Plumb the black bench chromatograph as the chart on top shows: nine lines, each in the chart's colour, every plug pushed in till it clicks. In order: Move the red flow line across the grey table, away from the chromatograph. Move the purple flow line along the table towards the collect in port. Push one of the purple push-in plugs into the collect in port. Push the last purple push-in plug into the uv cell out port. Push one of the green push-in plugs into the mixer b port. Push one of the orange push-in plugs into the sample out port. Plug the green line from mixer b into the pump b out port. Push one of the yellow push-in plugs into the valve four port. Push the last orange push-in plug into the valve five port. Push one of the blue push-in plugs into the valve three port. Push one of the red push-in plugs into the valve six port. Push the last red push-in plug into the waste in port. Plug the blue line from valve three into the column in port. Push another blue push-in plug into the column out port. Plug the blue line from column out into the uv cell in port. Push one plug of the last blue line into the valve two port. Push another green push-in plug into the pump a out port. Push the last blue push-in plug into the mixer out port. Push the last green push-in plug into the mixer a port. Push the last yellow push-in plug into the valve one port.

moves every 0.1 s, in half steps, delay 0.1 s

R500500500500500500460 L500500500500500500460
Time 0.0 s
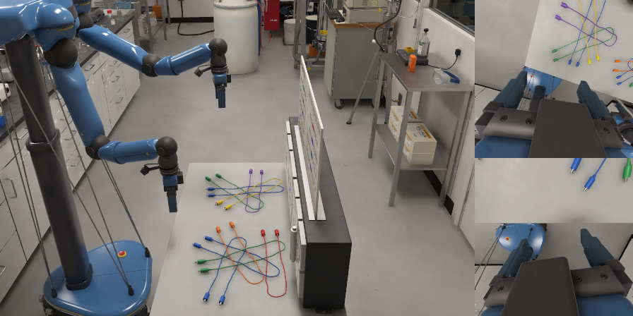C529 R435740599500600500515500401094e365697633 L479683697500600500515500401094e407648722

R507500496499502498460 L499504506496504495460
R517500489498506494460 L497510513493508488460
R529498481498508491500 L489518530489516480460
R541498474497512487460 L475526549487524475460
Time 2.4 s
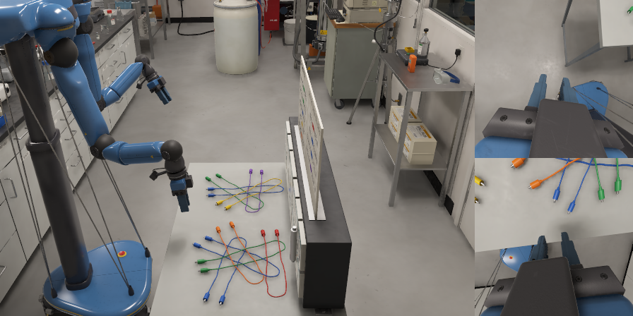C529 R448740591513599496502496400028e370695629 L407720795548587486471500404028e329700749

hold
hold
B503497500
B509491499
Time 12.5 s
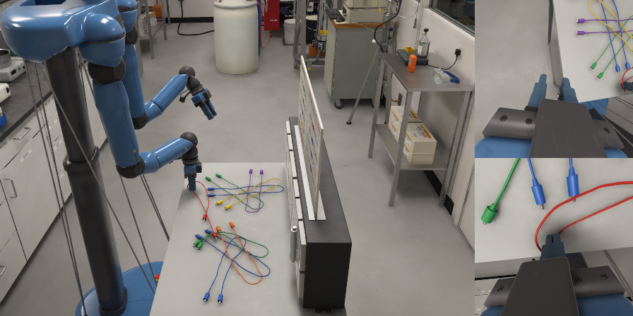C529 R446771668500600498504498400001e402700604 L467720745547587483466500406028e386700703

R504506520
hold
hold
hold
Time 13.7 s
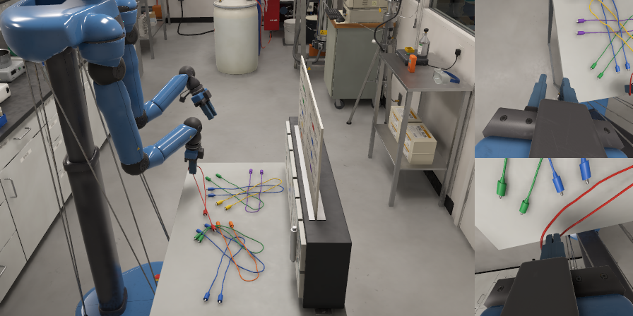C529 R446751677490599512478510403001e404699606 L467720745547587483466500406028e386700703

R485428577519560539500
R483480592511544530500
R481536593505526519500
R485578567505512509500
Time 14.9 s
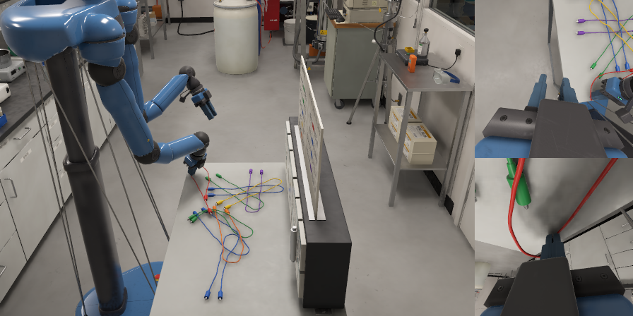C529 R440771703473590535432508427001e413696619 L467720745547587483466500406028e386700703

hold
hold
hold
hold
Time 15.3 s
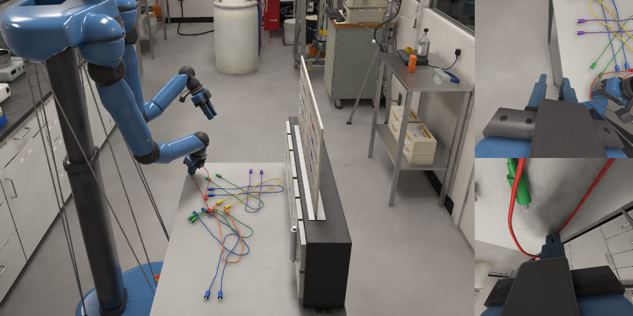C529 R440771703473590536432509427001e412696619 L467720745547587483466500406028e386700703

hold
hold
hold
hold
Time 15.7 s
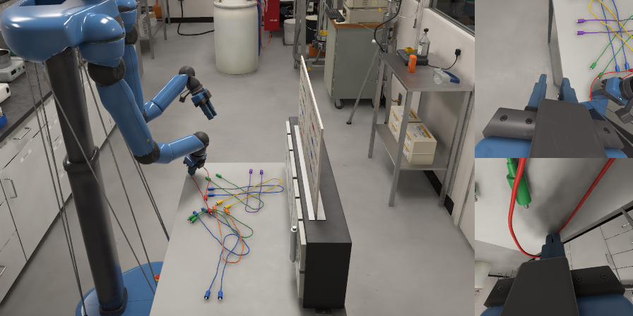C529 R440771703473590536432509427001e412696619 L467720745547587483466500406028e386700703

hold
R500502497
R502490493503500503500
R507470486508500506500
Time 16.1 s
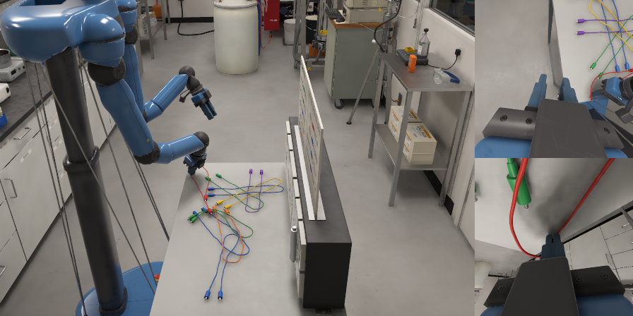C529 R440771703473590536432509427001e412696619 L467720745547587483466500406028e386700703

R512436477508500504500
R516408466503500497500
R518394462497500490500
R518388459490500485500
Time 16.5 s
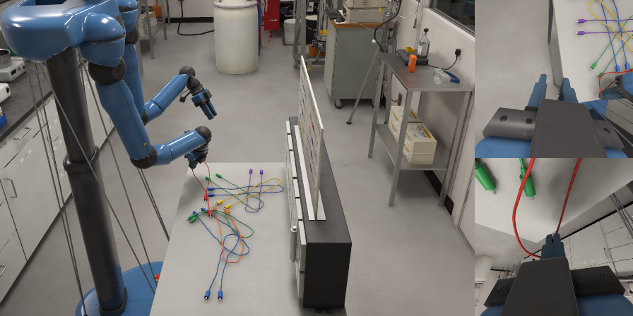C529 R443757698472587540431511428001e410698613 L467720745547587483466500406028e386700703

R521388457489504478500
R526390456494506471500
R529396447497506468500
R534398438496506464500
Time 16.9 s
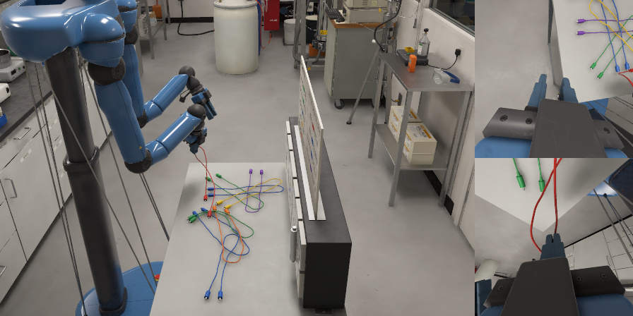C529 R448733689489593536432519429001e406699608 L467720745547587483466500406028e386700703

R541404430497508456500
R543410423495508447500
R546414418490510446500
R547416412482512447500
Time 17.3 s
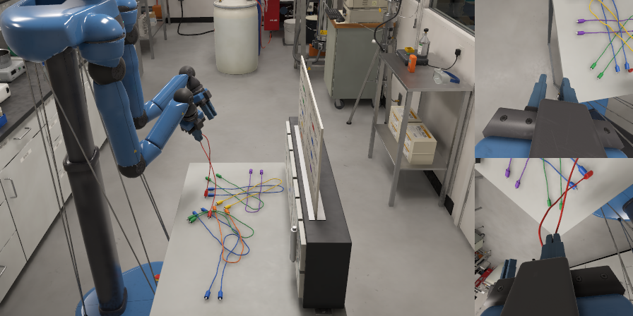C529 R457711674522592534438540432001e401700601 L467720745547587483466500406028e386700703

R547424399468514449500
R546434389452516451500
R543440382440520456500
R539440377434524461500
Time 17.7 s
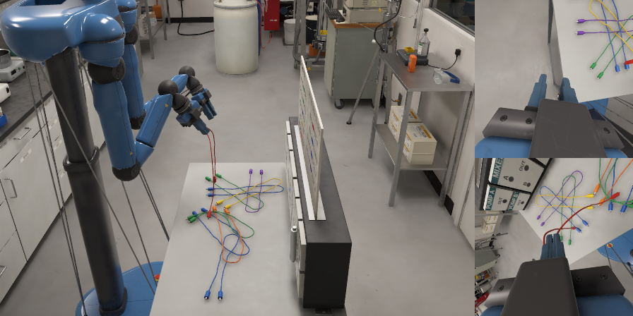C529 R467695652557581511448546428001e398700598 L467720745547587483466500406028e386700703

R530430382431526466500
R518418389432526473500
R501422401436526482500
R490438412444524492500
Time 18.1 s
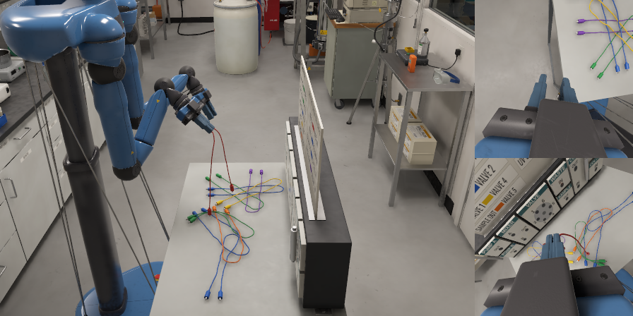C529 R474679626573558464444521420001e399700599 L467720745547587483466500406028e386700703

R488464435461518496500
R490486456476512496500
R494496477487506497500
R498498494
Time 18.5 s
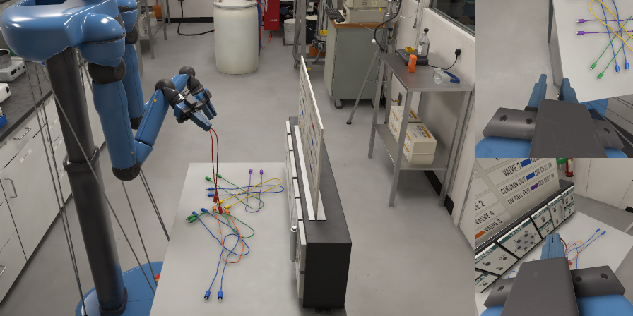C529 R472671611569540439434500425001e398700597 L467720745547587483466500406028e386700703

hold
hold
hold
hold
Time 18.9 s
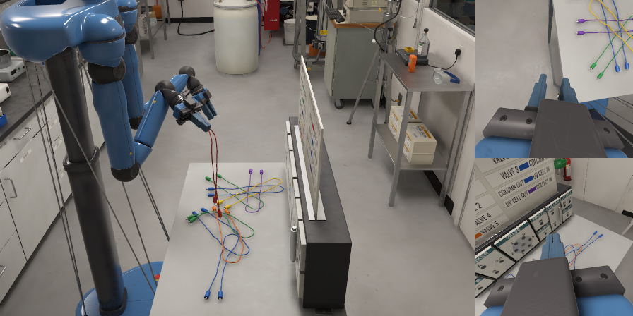C529 R471671611569538438433499426000e397700597 L467720745547587483466500406028e386700703

hold
hold
hold
hold
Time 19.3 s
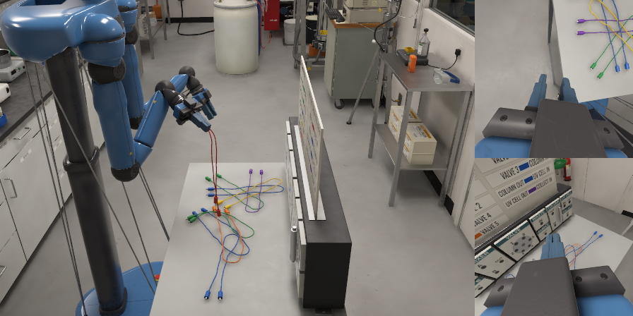C529 R471671611569538438433499426000e397700597 L467720745547587483466500406028e386700703

hold
hold
hold
hold
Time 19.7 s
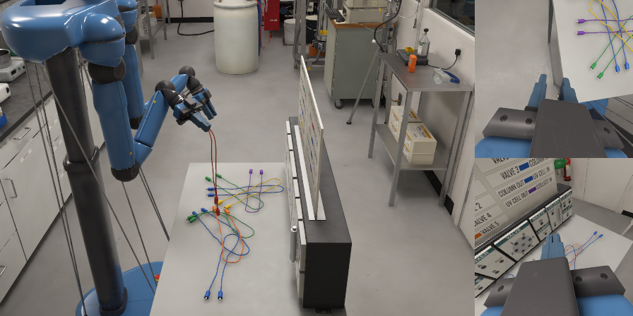C529 R471671611569538438433499426000e397700597 L467720745547587483466500406028e386700703

hold
hold
hold
hold
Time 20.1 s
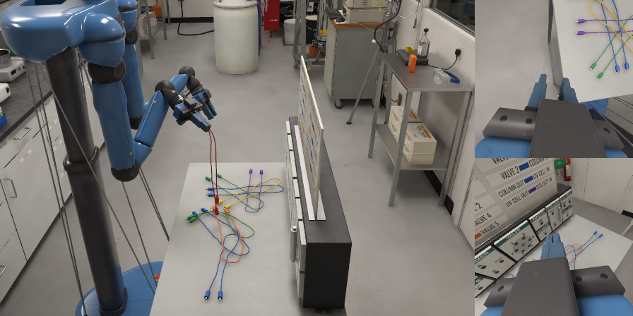C529 R471671611569538438433499426000e397700597 L467720745547587483466500406028e386700703

hold
hold
hold
hold
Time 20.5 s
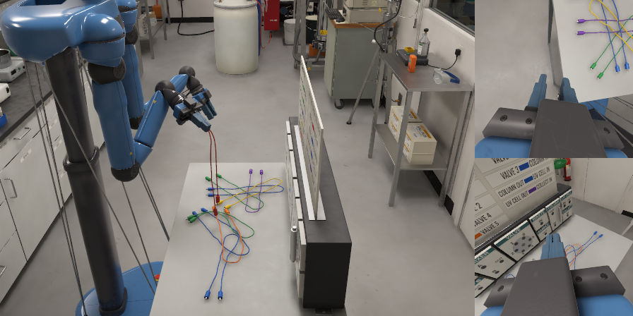C529 R471671611569538438433499426000e397700597 L467720745547587483466500406028e386700703

hold
hold
hold
hold
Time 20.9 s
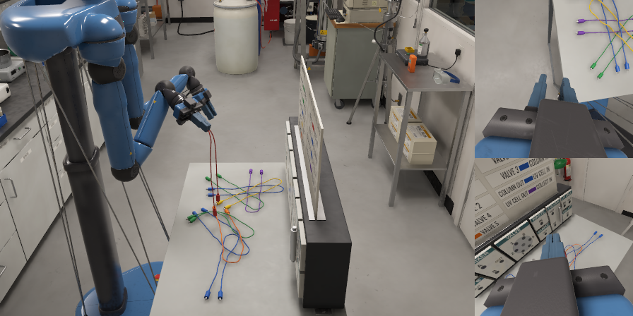C529 R471671611569538438433499426000e397700597 L467720745547587483466500406028e386700703

hold
hold
hold
hold
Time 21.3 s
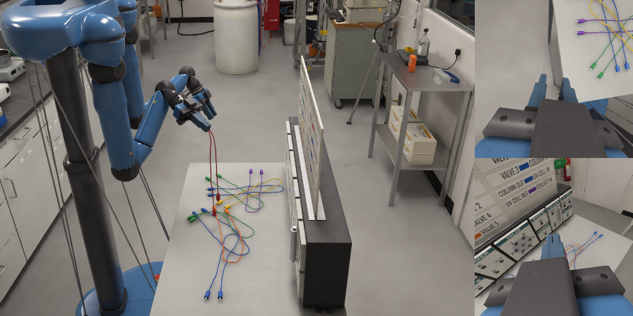C529 R471671611569538438433499426000e397700597 L467720745547587483466500406028e386700703

hold
hold
hold
hold
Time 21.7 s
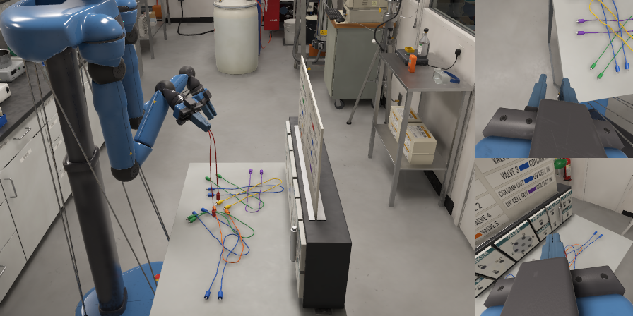C529 R471671611569538438433499426000e397700597 L467720745547587483466500406028e386700703

hold
hold
hold
hold
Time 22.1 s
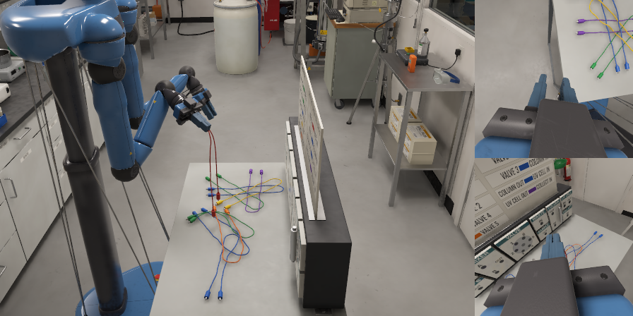C529 R471671611569538438433499426000e397700597 L467720745547587483466500406028e386700703

hold
hold
hold
hold
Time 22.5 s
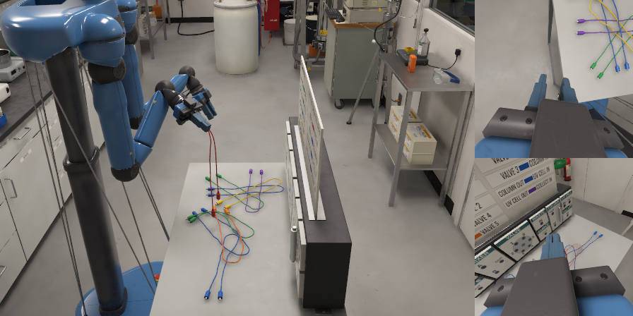C529 R471671611569538438433499426000e397700597 L467720745547587483466500406028e386700703

hold
hold
hold
R493502488489506499500
